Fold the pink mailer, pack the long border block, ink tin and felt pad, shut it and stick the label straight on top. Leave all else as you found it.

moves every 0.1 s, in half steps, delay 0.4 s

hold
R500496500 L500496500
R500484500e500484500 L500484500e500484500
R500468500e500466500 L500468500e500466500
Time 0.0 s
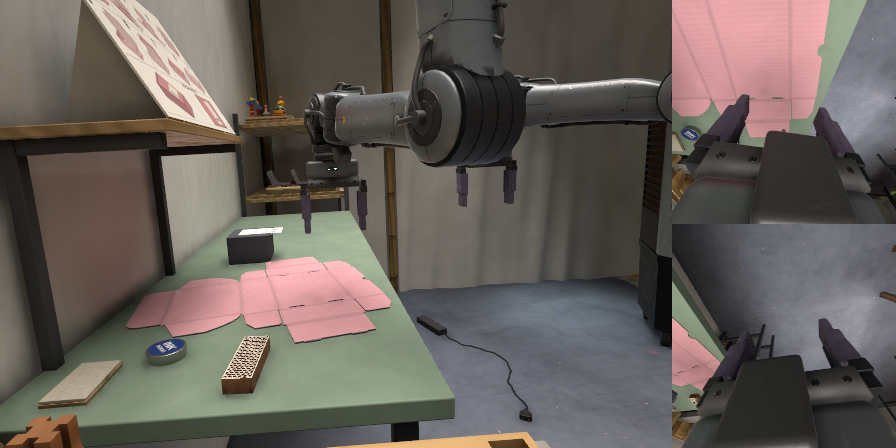C510 R583528471500600500600500504094e633482396 L498532437500600500600500504094e533489354

R499456502e500456500 L499456502e500458500
R500500500e500494500 L500500500e500494500
Re500520500 Le500518500
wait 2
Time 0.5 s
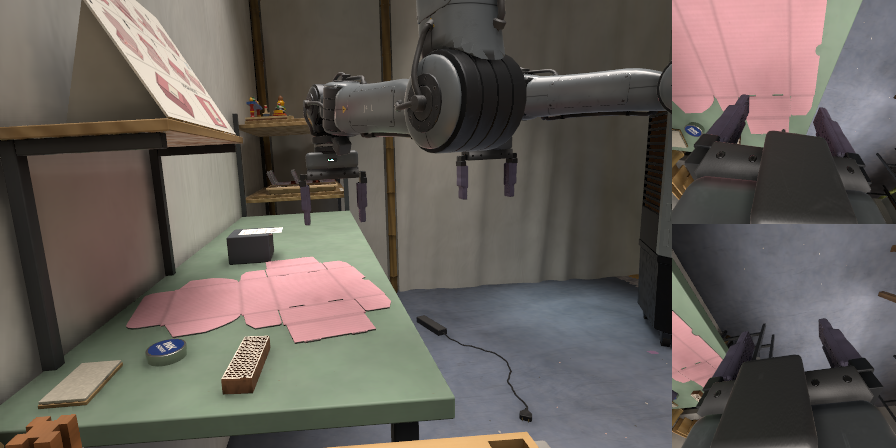C510 R583523471500600500600500504094e633479396 L498527437500600500600500504094e533485354

hold
R505502498 L505502498
R534514483501498503500 L534510489
R568526467505496504460 L567518483500500500460
R598538450505494504460 L595528475500500500460
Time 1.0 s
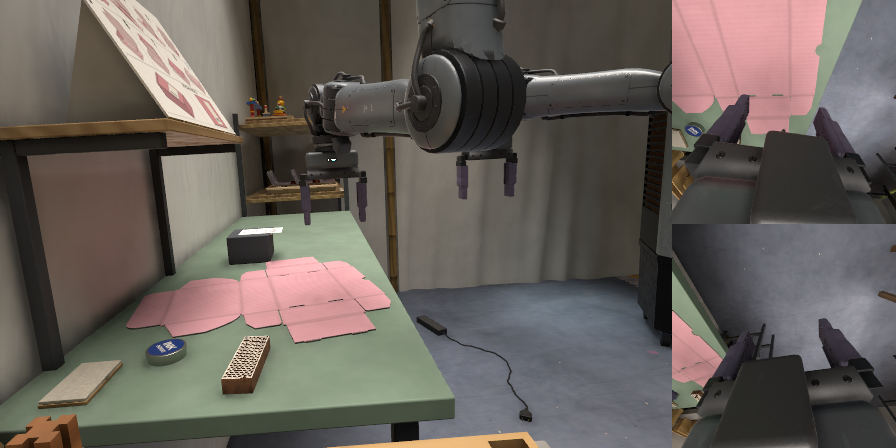C510 R583524471500600500600500504094e633479396 L498528438500600500600500504094e533485354

R610540443504494506460 L607534472502500501460
R612542444504496506500 L609536473502498501500
R612542444504498502500 L609540473503498499460
R613540446502498501460 L608544475506496496463
R614540444502498501471 L607544474510494493500
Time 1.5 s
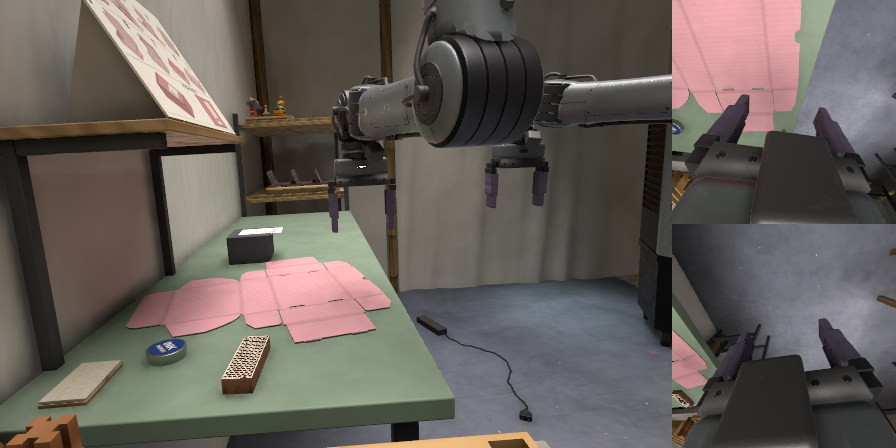C510 R599530463496600503600503507094e641483384 L514533433499600500600501504094e533484346

R612540444504498502500 L589538479512492488500
R609536445503496503500 L567532484514490484500
R594528453505496504500 L537518491510494487500
R572522463506496505500 L512504499
R536512479
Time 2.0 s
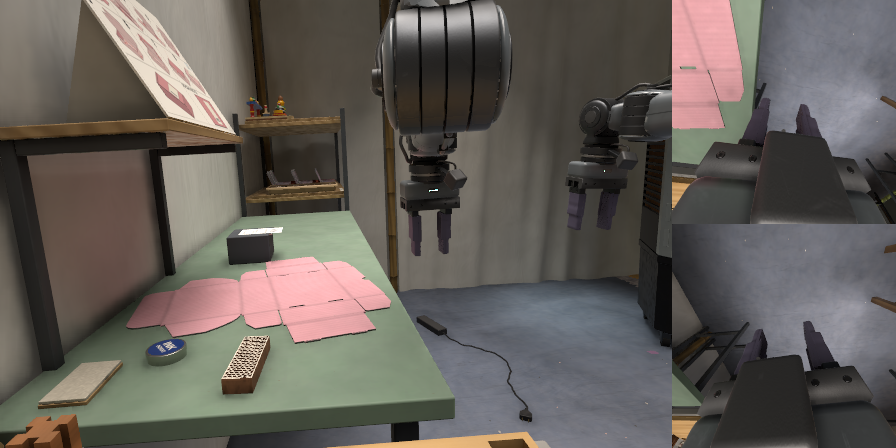C510 R630542447493600506599506510054e649485357 L543544426502600506600498508040e523481335

R509502495
L499500502
hold
hold
B501499503
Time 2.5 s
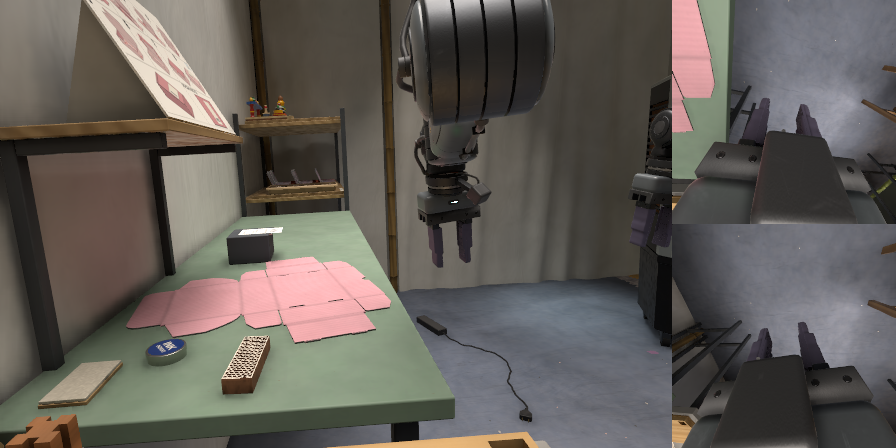C510 R649548436489599509599510513040e636481344 L550547424508599511599490511040e528479330

B503497509
R501500503 B506496516
B509494522
B511492528
B513490534
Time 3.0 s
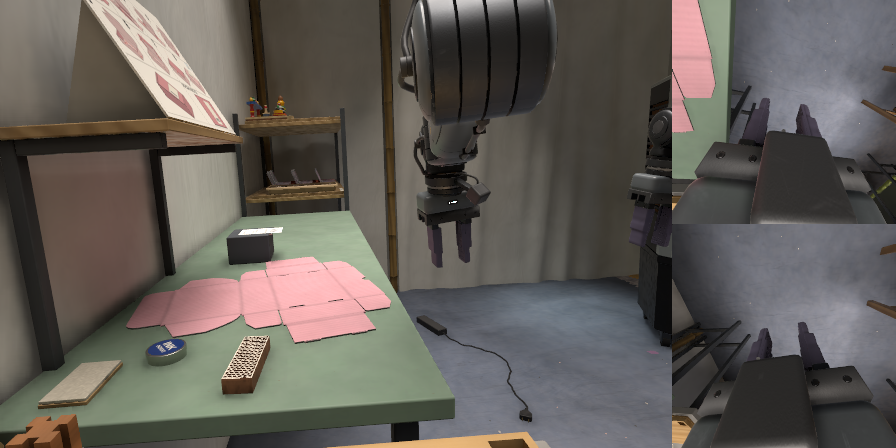C510 R649547437489599509599509514040e637481344 L550547424508599511599490512040e528479330

B515489540
B517487545
B519486551
B521485556
B523484560
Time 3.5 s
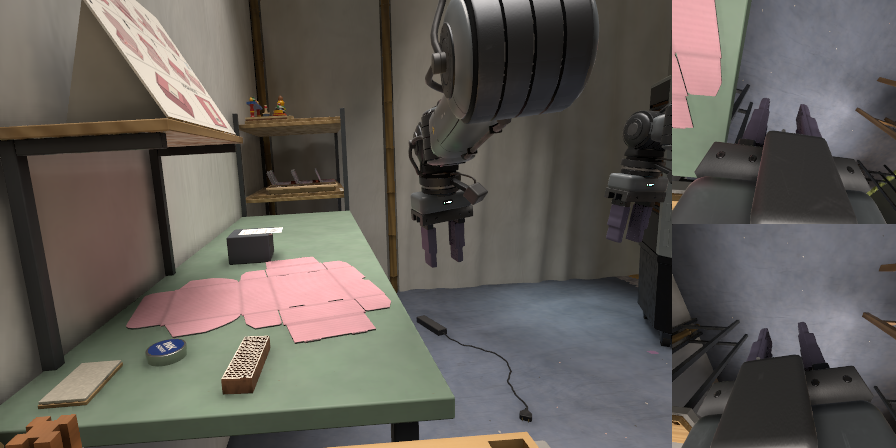C510 R644548449489599508597509524040e642481354 L547547425507599512597490522040e534479330

B525482564
B527481569
B528481572
B529480575
B530480578
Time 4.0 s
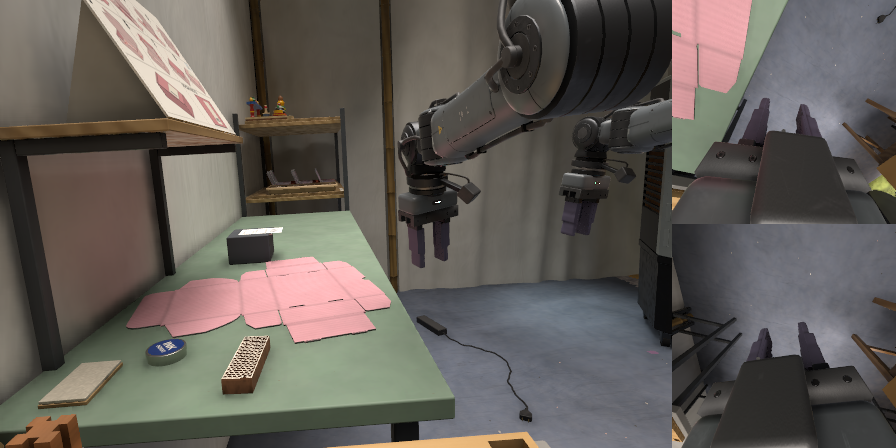C510 R630548470487599505589509544040e648481376 L540547427505599514590490542040e547479330

B531479580
B531479582
B532478583
B532478583
B532478583
